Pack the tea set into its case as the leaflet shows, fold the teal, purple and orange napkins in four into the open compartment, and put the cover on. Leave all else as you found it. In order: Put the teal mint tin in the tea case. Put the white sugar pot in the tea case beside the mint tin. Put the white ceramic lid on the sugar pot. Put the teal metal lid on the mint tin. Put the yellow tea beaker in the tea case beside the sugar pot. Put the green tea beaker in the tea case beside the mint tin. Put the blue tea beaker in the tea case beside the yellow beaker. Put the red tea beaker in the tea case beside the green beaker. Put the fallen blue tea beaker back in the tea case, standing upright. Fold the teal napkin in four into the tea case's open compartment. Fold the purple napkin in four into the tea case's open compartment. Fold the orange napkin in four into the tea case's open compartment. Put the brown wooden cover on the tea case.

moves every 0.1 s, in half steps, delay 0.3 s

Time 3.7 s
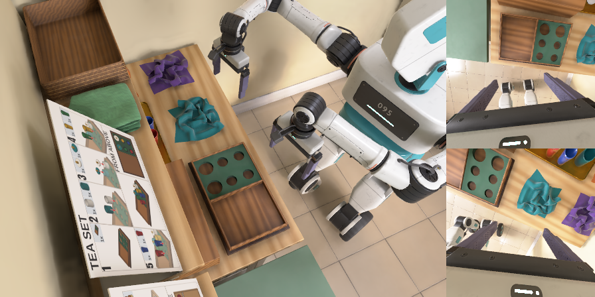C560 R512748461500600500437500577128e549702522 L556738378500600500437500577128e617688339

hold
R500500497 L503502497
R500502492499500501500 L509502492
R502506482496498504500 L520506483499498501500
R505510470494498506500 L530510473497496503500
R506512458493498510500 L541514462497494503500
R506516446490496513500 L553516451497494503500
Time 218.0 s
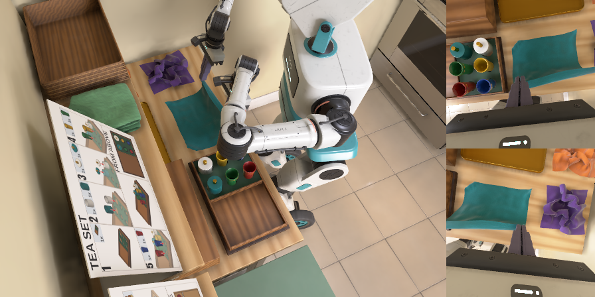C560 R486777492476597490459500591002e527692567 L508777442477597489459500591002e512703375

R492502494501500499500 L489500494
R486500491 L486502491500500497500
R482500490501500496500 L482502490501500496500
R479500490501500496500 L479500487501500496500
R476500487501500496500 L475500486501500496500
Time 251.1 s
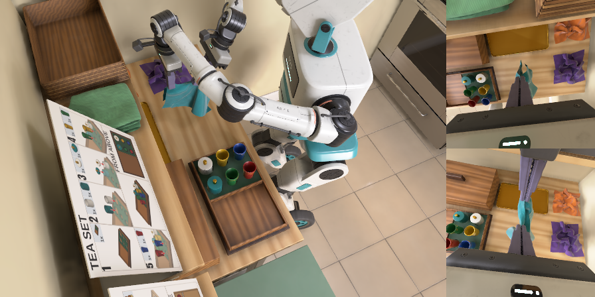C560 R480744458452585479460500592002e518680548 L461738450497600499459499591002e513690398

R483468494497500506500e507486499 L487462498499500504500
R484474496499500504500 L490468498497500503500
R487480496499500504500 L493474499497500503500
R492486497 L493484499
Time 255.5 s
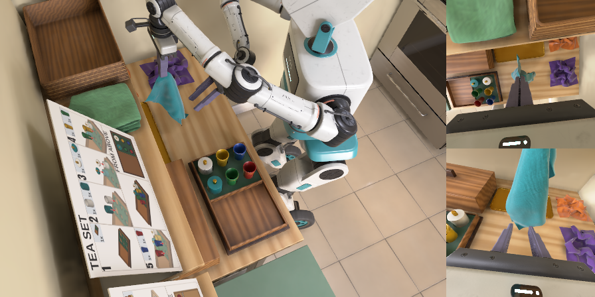C560 R478776458430564469459500591043e510706548 L456723449490599496459499591002e517682407

hold
hold
hold
hold
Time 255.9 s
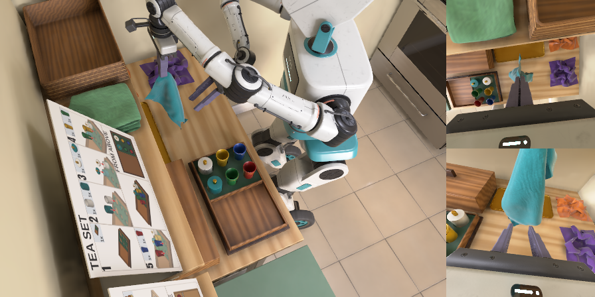C560 R478776458430564469460500591043e510706548 L456723449490599496459499591002e517682407

hold
hold
hold
hold
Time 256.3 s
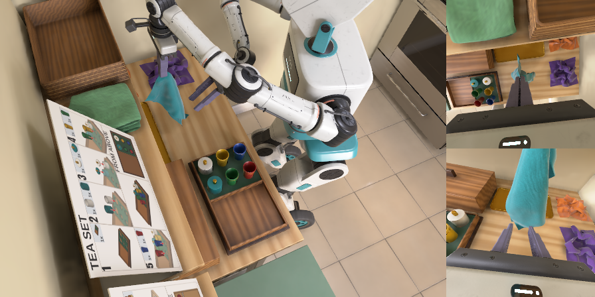C560 R478776458430564469459500591043e510706548 L456723449490599496459499591002e517682407

hold
hold
hold
hold
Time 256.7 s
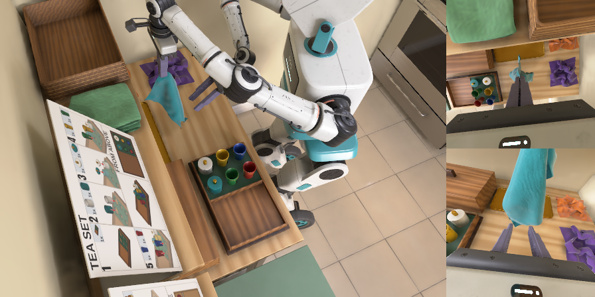C560 R478776458430564469459500591043e510706548 L456723449490599496459499591002e517682407

hold
hold
hold
hold
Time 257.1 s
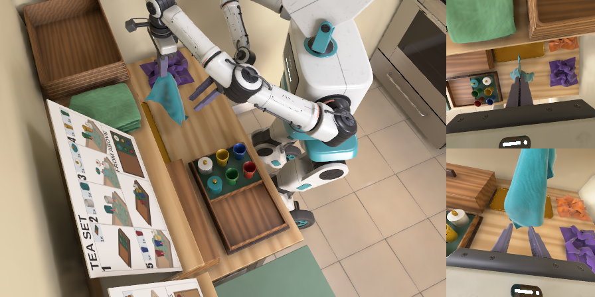C560 R478776458430564469459500591043e510706548 L456723449490599496459499591002e517682407

hold
hold
hold
hold
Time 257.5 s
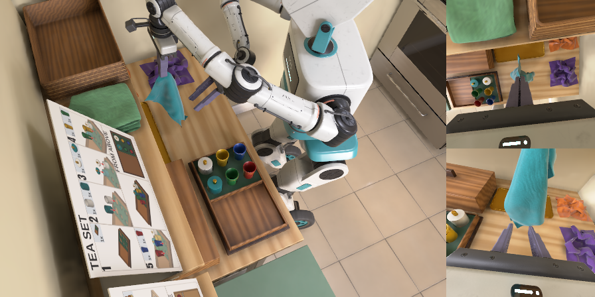C560 R478776458430564469459500591043e510706548 L456723449490599496459499591002e517682407

hold
hold
hold
hold
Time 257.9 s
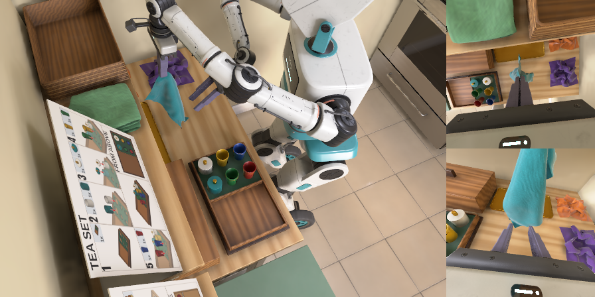C560 R478776458430564469459500591043e510706548 L456723449490599496459499591002e517682407

hold
hold
hold
hold
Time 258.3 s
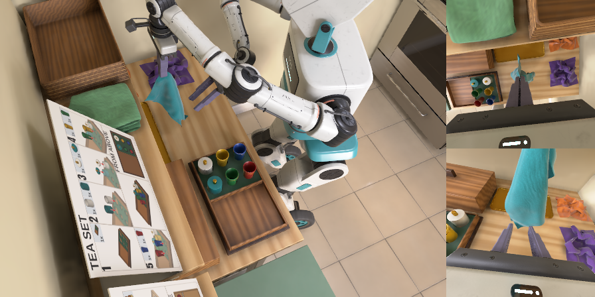C560 R478776458430564469459500591043e510706548 L456723449490599496459499591002e517682407

hold
hold
hold
hold
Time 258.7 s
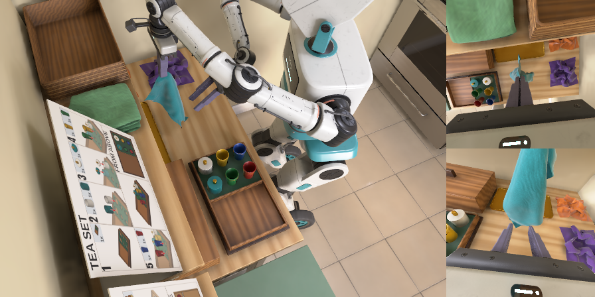C560 R478776458430564469459500591043e510706548 L456723449490599496459499591002e517682407

hold
hold
hold
hold
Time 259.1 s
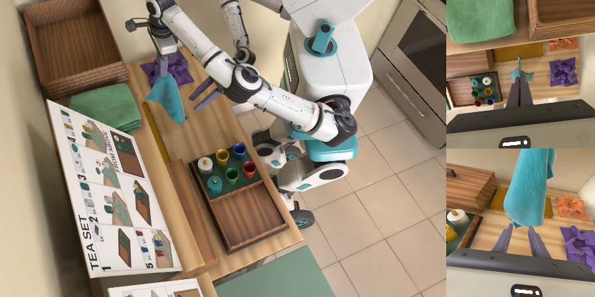C560 R478776458430564469459500591043e510706548 L456723449490599496459499591002e517682407

hold
hold
hold
hold
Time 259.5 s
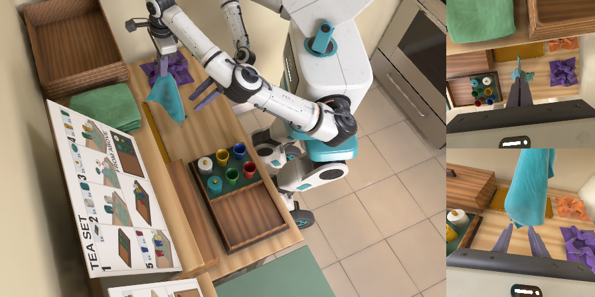C560 R478776458430564469459500591043e510706548 L456723449490599496459499591002e517682407

hold
hold
hold
hold
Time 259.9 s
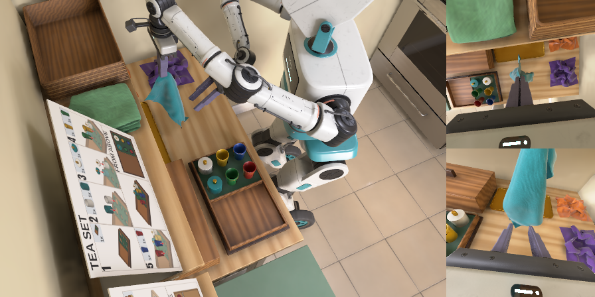C560 R478776458430564469459500591043e510706548 L456723449490599496459499591002e517682407

hold
hold
hold
hold
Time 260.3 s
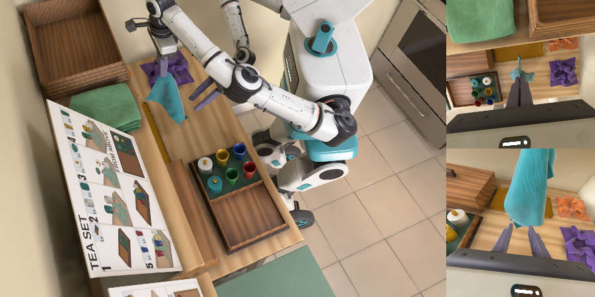C560 R478776458430564469459500591043e510706548 L456723449490599496459499591002e517682407

hold
hold
hold
hold
hold
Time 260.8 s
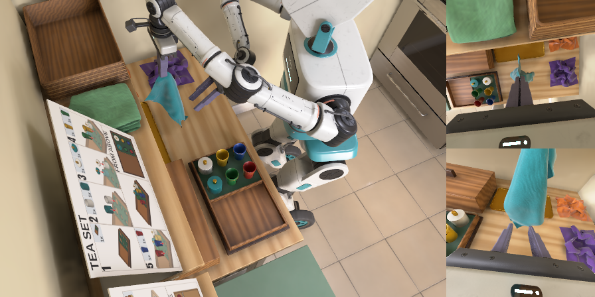C560 R478776458430564469459500591043e510706548 L456723449490599496459499591002e517682407

hold
hold
hold
hold
hold
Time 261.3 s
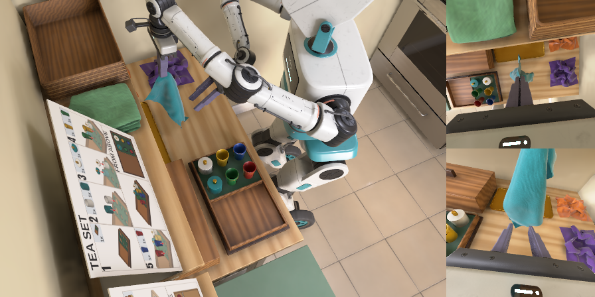C560 R478776458430564469459500591043e510706548 L456723449490599496459499591002e517682407

hold
hold
hold
hold
hold
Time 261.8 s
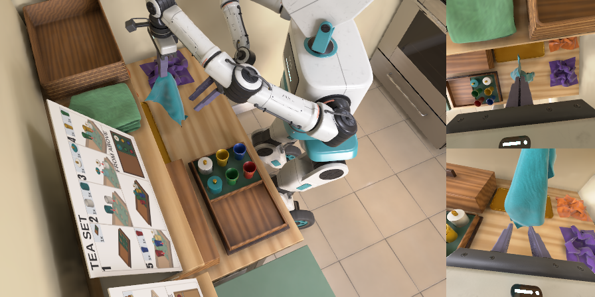C560 R478776458430564469459500591043e510706548 L456723449490599496459499591002e517682407

hold
hold
R500500500500500500503
R500500503501498499500
